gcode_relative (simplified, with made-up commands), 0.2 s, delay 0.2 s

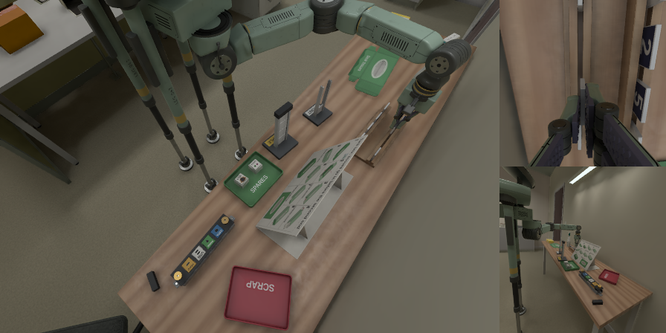R 782 251 83, 0 1 -100, -100 5 0, 4. Base. Camera 745 -430 745, -33 34 -88, 78 63 -5

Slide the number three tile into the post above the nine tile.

G91 G1 X-17.3 Y-6.0 Z19.4 A-0.1 B0.0 C13.7 S0.0
